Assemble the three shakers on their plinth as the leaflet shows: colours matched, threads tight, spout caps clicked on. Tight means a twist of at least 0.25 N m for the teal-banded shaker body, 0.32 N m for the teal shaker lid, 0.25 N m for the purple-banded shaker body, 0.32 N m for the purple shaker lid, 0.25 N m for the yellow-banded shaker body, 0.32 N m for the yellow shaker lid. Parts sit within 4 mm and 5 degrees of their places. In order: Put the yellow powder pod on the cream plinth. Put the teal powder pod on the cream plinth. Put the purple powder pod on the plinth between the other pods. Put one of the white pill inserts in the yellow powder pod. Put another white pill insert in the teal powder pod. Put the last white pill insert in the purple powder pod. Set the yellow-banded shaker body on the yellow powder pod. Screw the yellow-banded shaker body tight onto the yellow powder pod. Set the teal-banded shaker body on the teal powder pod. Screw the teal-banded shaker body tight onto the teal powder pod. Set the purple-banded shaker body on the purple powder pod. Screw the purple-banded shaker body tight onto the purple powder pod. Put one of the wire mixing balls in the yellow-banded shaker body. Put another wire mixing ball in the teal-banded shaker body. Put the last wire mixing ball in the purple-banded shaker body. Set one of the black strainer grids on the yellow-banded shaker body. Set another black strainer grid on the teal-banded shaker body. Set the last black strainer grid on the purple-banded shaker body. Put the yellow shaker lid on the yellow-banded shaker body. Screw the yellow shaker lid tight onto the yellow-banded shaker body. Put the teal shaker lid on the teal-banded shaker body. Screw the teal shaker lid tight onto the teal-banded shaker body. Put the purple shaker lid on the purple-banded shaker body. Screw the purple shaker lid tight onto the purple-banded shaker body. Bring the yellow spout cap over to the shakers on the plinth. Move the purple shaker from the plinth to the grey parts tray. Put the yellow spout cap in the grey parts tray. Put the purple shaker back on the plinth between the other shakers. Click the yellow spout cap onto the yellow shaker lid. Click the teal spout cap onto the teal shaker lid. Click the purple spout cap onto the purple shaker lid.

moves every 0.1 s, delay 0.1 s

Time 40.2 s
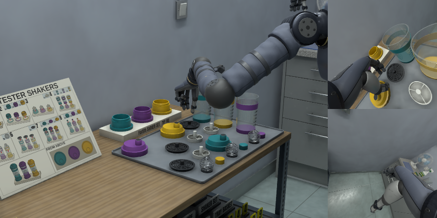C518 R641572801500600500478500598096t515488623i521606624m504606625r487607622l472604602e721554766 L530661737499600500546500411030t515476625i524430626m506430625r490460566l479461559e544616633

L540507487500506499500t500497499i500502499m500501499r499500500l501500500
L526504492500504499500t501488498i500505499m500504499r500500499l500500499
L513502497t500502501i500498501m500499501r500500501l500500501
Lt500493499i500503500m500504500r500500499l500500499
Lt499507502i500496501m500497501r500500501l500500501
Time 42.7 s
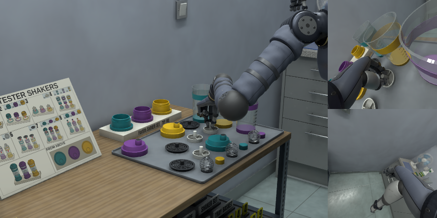C518 R641572801500600500478500598096t515488623i521606624m504606625r487607622l472604602e721554766 L545674732500600500539500408004t515461624i524441625m507442625r490460564l479461558e552622629

Lr500500497l501500498
Li498508498l501499498
Li498508497r500500497l500499498
Lr500500497l500500498
Lt502486495l500500498
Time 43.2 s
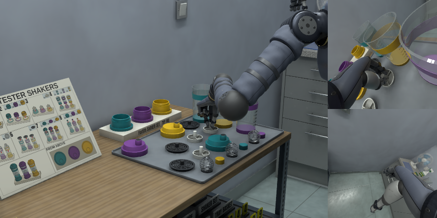C518 R641572801500600500478500598096t515488623i521606624m504606625r487607622l472604602e721554766 L545674732500600500539500408003t515460624i524442625m506442625r490460560l479460554e552622629

L500499500i498508497m500506497r500499497l500499498
L500493500t502485494l500499498
L500485500i498509497
L497472503r499499499l500499499
L493459507t502485494m500507497
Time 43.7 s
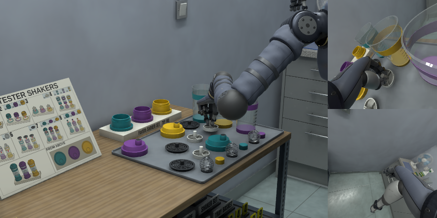C518 R641572801500600500478500598096t515488623i521606624m504606625r487607622l472604602e721554766 L545668732500600500539500408003t515460624i524441625m506442625r490459557l479459551e549620629

L486451513t502484494i498510496r499499499
L480448518
L477446521t502483493i498511496m500508496r500499499
L476448523
L470458528
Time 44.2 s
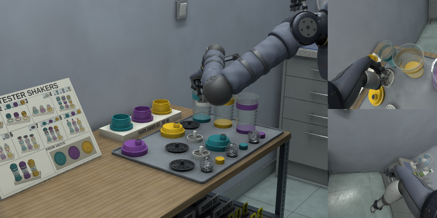C518 R641572801500600500478500598096t515488623i521606624m504606625r487607622l472604602e721554766 L536643741500600500538500408003t515460624i524442625m506443625r490458556l478458551e536608641

L464471533r500499500
L459489537
L456506539
L458521539
L461530538501501500500
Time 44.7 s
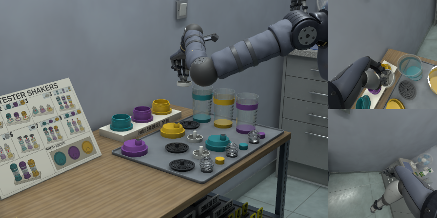C518 R641572801500600500478500598096t515488623i521606624m504606625r487607622l472604602e721554766 L514635759500600499539499408003t515460624i524442625m506443625r490457556l478458551e532605662

L463534536
L465532533
L474525525
L484517517
L493510508
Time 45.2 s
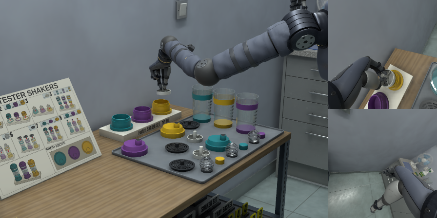C518 R641572801500600500478500598096t515488623i521606624m504606625r487607622l472604602e721554766 L497649776501600499538499407003t515460624i524442625m506443625r490457556l478458551e537609682

L499504502
hold
hold
hold
hold
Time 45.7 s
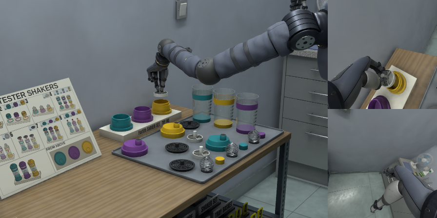C518 R641572801500600500478500598096t515488623i521606624m504606625r487607622l472604602e721554766 L496651777500600500538500407003t515460624i524442625m506443625r490457556l478458551e538609683

L501507499
L501513497
L500515497500500501500
L500514499
L500515500
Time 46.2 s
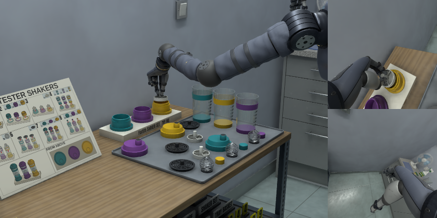C518 R641572801500600500478500598096t515488623i521606624m504606625r487607622l472604602e721554766 L496658776499600500538500407003t515460624i524442625m506443625r490457556l478458551e539611682

L500515500
L501514500
L501514500t501484494i497512496
L500511500
L500509500
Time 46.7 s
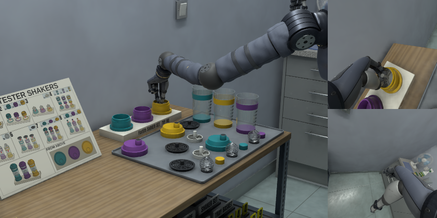C518 R641572801500600500478500598096t515488623i521606624m504606625r487607622l472604602e721554766 L496665776499600500538500407003t515460624i523442625m506443625r490457556l478458551e541613683

L500507500
L501505500
L500503500
L500501500
hold
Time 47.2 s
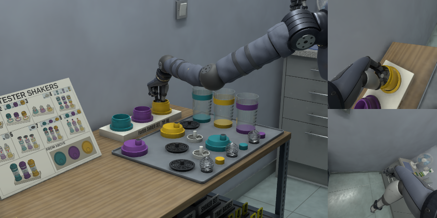C518 R641572801500600500478500598096t515488623i521606624m504606625r487607622l472604602e721554766 L496667776499600500538500407003t515460624i523442625m506443624r490457556l478458551e541614684

hold
Lt501486495i498509496m500506497
Lt500495498i499503499m500502499
Lt500501500i500499500m500499500
Lt500502500i500498500m500498500
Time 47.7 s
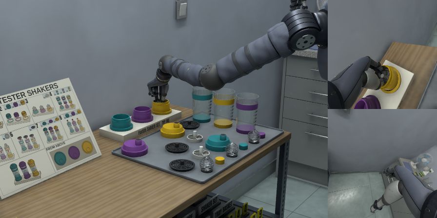C518 R641572801500600500478500598096t515488623i521606624m504606625r487607622l472604602e721554766 L496667776499600500538500407005t514462624i523441625m506443625r490457556l478458551e541614684

Lt500503500i500497500m500496500
Lt500503500i500497500m500495500
hold
Lt500503500m500494501
L499501500i500501500m500494502
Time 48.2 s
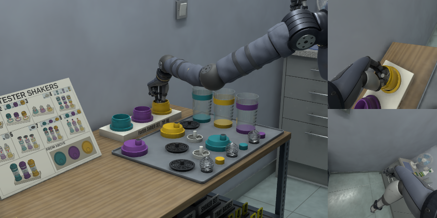C518 R641572801500600500478500598096t515488623i521606624m504606625r487607622l472604602e721554766 L496666776499600500538500407009t515464624i523437626m506442623r490457556l478458551e541614684

L499496500t500503500m500493502
L500489500m500492503
L504479492t500504501
L510474480t500506501i500496500m500493501r500501501l500501501
L517480464t500507501i500494500m500498500r500500503l500500503
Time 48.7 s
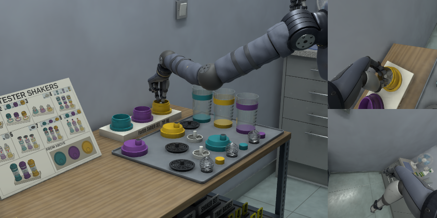C518 R641572801500600500478500598096t515488623i521606624m504606625r487607622l472604602e721554766 L498659772499600500538500407017t515468624i523438626m506433626r490457556l478458551e538613677

L523490452i500495500r500502506l500501504
L525499448500500499500r500501503l501503504
L525504449m501501500r500503504l501502504e497488441
L526506450r500502504l501501504e512507446
L526507448e523518448
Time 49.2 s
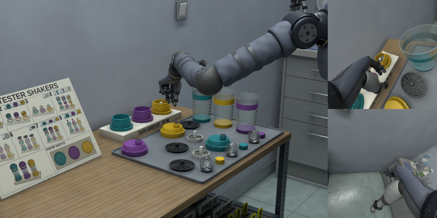C518 R641572801500600500478500598096t515488623i521606624m504606625r487607622l472604602e721554766 L512658743499600501538501407025t514473625i523433626m506433626r490461564l479461558e536610645

L526508446e526514447
L525507445r500499501l500500501
L524508446r500499501
L523509449
L519508460r500500501
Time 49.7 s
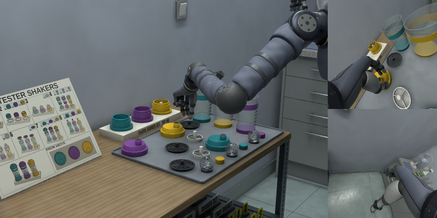C518 R641572801500600500478500598096t515488623i521606624m504606625r487607622l472604602e721554766 L524662717499600501538501408025t514473625i523433626m507433626r490460565l479461560e553615617

L513506473
L506503486
hold
hold
L500501500500499500500
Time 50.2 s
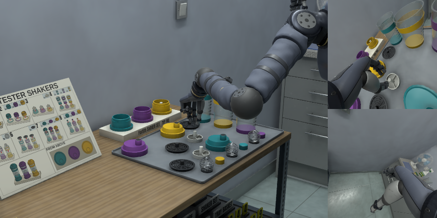C518 R641572801500600500478500598096t515488623i521606624m504606625r487607622l472604602e721554766 L528663710500600500538500408025t514473625i523433626m507433626r490460566l479461560e559615610

hold
hold
L500508500
L499517500500500499500
L500520500
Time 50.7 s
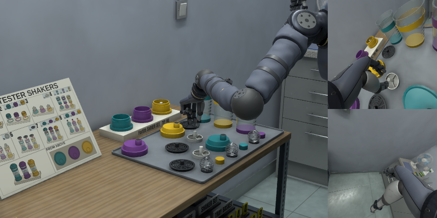C518 R641572801500600500478500598096t515488623i521606624m504606625r487607622l472604602e721554766 L528667710500600500539500408025t514473625i523433626m507433626r490460566l479461560e559616611

L500517500
L501513499
L500508499t501494500i500505500m500505500
L500506500m500506500
L500504501t500494500i500506500m500506500
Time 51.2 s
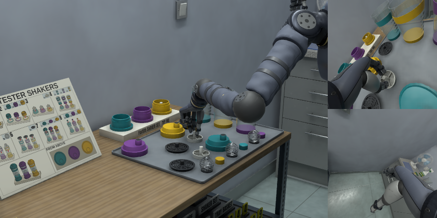C518 R641572801500600500478500598096t515488623i521606624m504606625r487607622l472604602e721554766 L528674710500600500539500408016t515468625i523437626m507438626r490460566l479461560e561618611

L500502500t500494500i500506500m500506500
Lt500494500i500506500m500506500
Lt500494500i500506500m500506500
Lt500499499i500506499m500502499
Lt500491497i499504498m499504497r500500499l500500499
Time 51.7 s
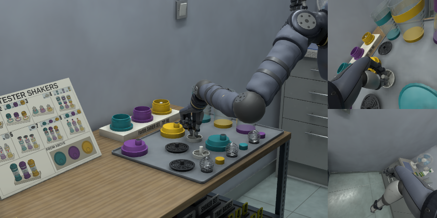C518 R641572801500600500478500598096t515488623i521606624m504606625r487607622l472604602e721554766 L528674710500600500539500408006t515465625i524443626m507443626r490460566l479461560e561618612

Lt501483494i499506497m499507496r500500497l501500497
L500499500t502483494
L500493500i499506498r500500497
L499485501499500501500m500507497r500500497l501500497
L493473503499498501500i498508497
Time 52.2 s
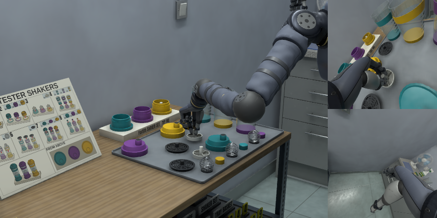C518 R641572801500600500478500598096t515488623i521606624m504606625r487607622l472604602e721554766 L527671710500600500539500408003t515461624i525443626m506443625r490460562l479461556e560617611

L483463505500494500500m500508497r500500497
L469462508500489500500m499508496r500500497l500500498
L456467512500485500500t501486495l500500498
L446478514500481500500t501485495i497509497r500499498l500499498
L442488515500480500500
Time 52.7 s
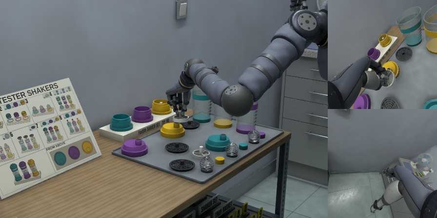C518 R641572801500600500478500598096t515488623i521606624m504606625r487607622l472604602e721554766 L508654715500600500559500419003t515462624i524443625m506444625r491460558l479461553e550614620

L441493516500479500500t502483493i498510496m500508496r499499499l500499499e473490533
L441493516500479501500t502481493i498511496m500509496r499499499l500499499
L441493516500479501500
L442494515500479501500r500499499l500499499
L446497514500481501500r500498499
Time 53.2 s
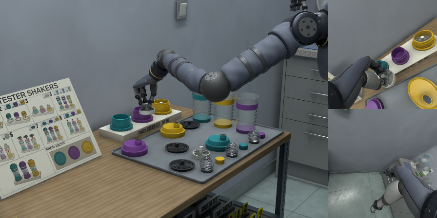C518 R641572801500600500478500598096t515488623i521606624m504606625r487607622l472604602e721554766 L476650723501600500585499448002t515461624i524443626m506444625r490459557l479459551e536608640

L451500513500483501500e485487540
L459501510500486502500e490491537
L469501507500489502500e496497531
L482502505500494501500
L494502503500498501500
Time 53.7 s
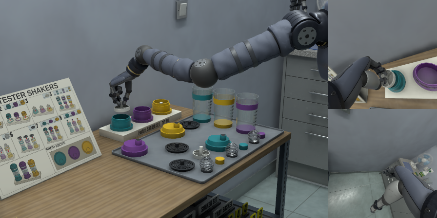C518 R641572801500600500478500598096t515488623i521606624m504606625r487607622l472604602e721554766 L457650728501600500595499469002t515461624i524443626m506444625r490457556l478458551e531604658

hold
hold
L500500500
L501504500
L503510500
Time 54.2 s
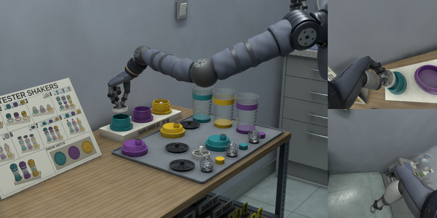C518 R641572801500600500478500598096t515488623i521606624m504606625r487607622l472604602e721554766 L456651728500600500595500470002t515461624i524443626m506444625r490457556l478458551e532604659

L504514500
L502514499t502482493i497512495
L501514499
L500514500
L500515500
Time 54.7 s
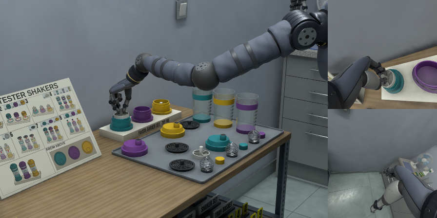C518 R641572801500600500478500598096t515488623i521606624m504606625r487607622l472604602e721554766 L457659728500600500595500469002t515461624i524443625m506444625r490457556l478458551e533608659

L500515500
L501513500
L501510500
L500507500
L500505500
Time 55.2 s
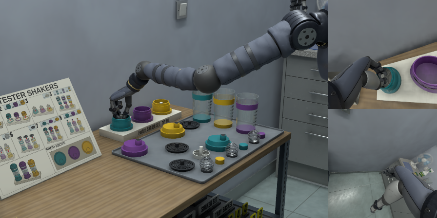C518 R641572801500600500478500598096t515488623i521606624m504606625r487607622l472604602e721554766 L457666728500600500595500469002t515461624i524443625m506444625r490457556l478458551e535610661

L500503500
hold
hold
hold
Lt500491497i499506498m500504498
Lt501500500i500501500m500501500
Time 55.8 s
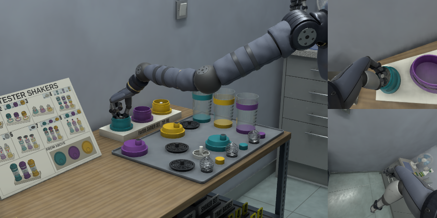C518 R641572801500600500478500598096t515488623i521606624m504606625r487607622l472604602e721554766 L457666728500600500595500469003t515462624i524443625m506444625r490457556l478458551e535610661

Lt500501500i500498500m500498500
Lt500502500i500497500m500497500
Lt500503500i500496500m500496500
Lt500504500i500496500m500496500
Lm500496500
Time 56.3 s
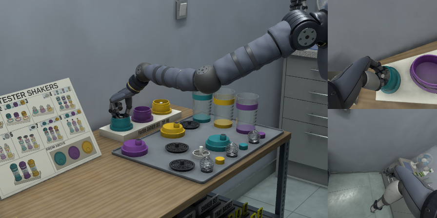C518 R641572801500600500478500598096t515488623i521606624m504606625r487607622l472604602e721554766 L457666728500600500595500469010t515465624i524439626m506442625r490457556l478458551e535610661

Lt500503500i500499500m500495501
L500501500
Lt500503500m500494501
L500498500
L500491500t500504501m500494502
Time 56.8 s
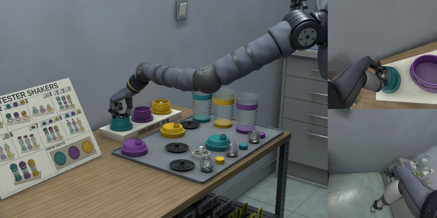C518 R641572801500600500478500598096t515488623i521606624m504606625r487607622l472604602e721554766 L458665728500600500595500469013t515466624i524437626m506439624r490457556l478458551e535610661

L499482493500502500500t500504501m500494502
L501475480500506500500t500502500
L504478469500512499500t500505500i499495500m500496500r500501502l500500503e497486459
L507487461500516499500m500498499r500502506l500501503e506498457
L508494455500518500500m501499499r500501504l501502506e513507457
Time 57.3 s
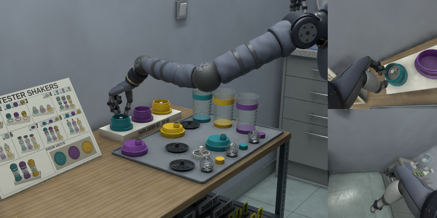C518 R641572800500600500478500598096t515488623i521606624m504606625r487607622l472604602e721554766 L460656714500600500588500452025t515473624i523433626m506432625r490459560l478459554e534606645

L511500450500521500500r500501503l500501504e519512457
L515503446500525499500r500500502l500500503e523512457
L521505445500527499500l500500502e524509459
L527505449500528500500r500500502
L532505455500528500500r500500502
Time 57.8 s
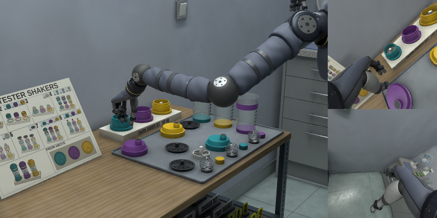C518 R641572801500600500478500598096t515488623i521606624m504606625r487607622l472604602e721554766 L469657688499600500560501420026t515473624i523433626m507433625r490459563l478460558e546611622

L536506461500528499500r500500502l500500501
L541506468499529499500r500500502
L546506473499529499500
L551507479500528499500l501501501
L556507485500528499500
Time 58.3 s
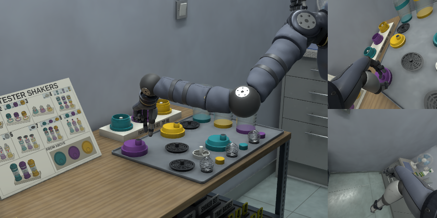C518 R641572801500600500478500598096t515488623i521606624m504606625r487607622l472604602e721554766 L491660671498600500511500401026t515473625i523433626m507433625r490459565l478460559e560614608

L559506492500528498500
L561506498499527498500
L560507502499525498500
L558506505500523498500e523509494
L546505507500517499500e519512499
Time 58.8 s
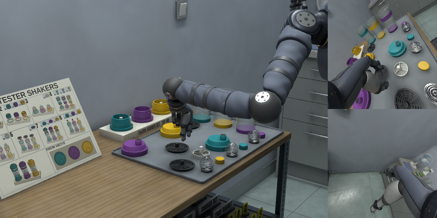C518 R641572801500600500478500598096t515488623i521606624m504606625r487607622l472604602e721553766 L523662670499600500464499407026t515473625i523433626m507433625r490459566l479461560e573616601

L530503506500511499500e511508500
L516502504500506498500
hold
hold
hold
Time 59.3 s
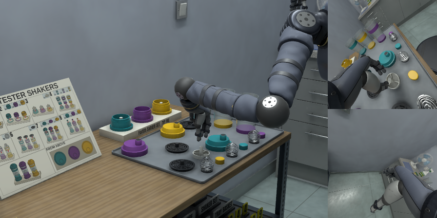C518 R641572801500600500478500598096t515488623i521606624m504606625r487607622l472604602e721554766 L531663671500600500454500411026t515473625i523433626m507433625r490459566l479461560e576618601

L502509500
L502517500
L501520500
L500519500
L501514500
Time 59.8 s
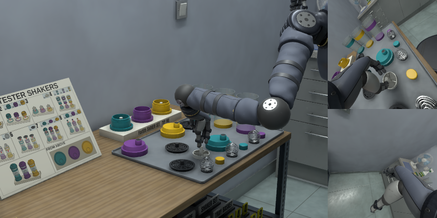C518 R641572801500600500478500598096t515488623i521606624m504606625r487607622l472604602e721554766 L531671671500600500454500411026t515473625i523433626m507433625r490459566l479461560e577620602

L501509500t500495500i500505500m500504500
L501506500i500506500m500505500
L500504500t500495500i500506500
L500502500t500495500i500507500m500505500
L500501500t500495500i500506500m500505500
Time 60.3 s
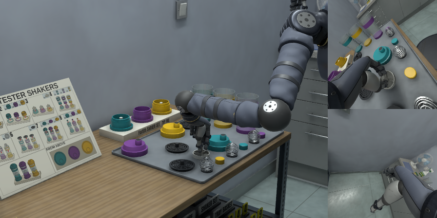C518 R641572801500600500478500598096t515488623i521606624m504606625r487607622l472604602e721554766 L532675671500600500454500411014t515468625i523440626m507438625r490459566l479461560e578621603

Lt500495500i500507499m500505500
Lt500495500i500507499m500505500
Lt500499500i500502500m500501500
Lt501491497i499503499m499503498l500500499
Lt502483493i498506497m499506496r500500497l500500497
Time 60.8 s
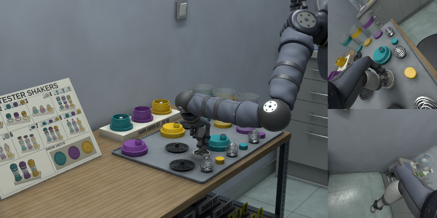C518 R641572801500600500478500598096t515488623i521606624m504606625r487607622l472604602e721554766 L532675671500600500454500411005t515464625i524445626m506442625r490459565l479461559e578621603

Lt502479491i498509495m499509495l501500497
Lt502482493i498509496r500500497
Li498509496m500511495r500500497l501499497
Li498509497
Lt501483493r500500497l500500498
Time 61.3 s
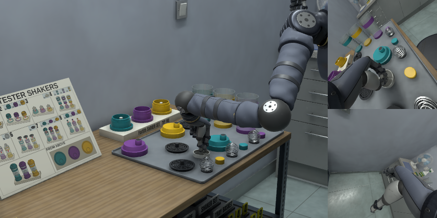C518 R641572801500600500478500598096t515488623i521606624m504606625r487607622l472604602e721554766 L532675671500600500454500411002t516461624i523446625m506442625r490459561l479460555e578621603

Lr500500497l500500498
hold
hold
L500493500i498508497r500499498l500499498
L499485501
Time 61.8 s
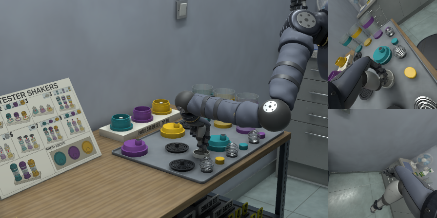C518 R641572801500600500478500598096t515488623i521606624m504606625r487607622l472604602e721554766 L532674671500600500454500411002t516462624i524447625m506442625r490459558l479460553e578621602

L494476508500498500500
L488471518500495500500r499499499l500499499
L479475531500492500500
L472483542500490500500
L468486548501489500500
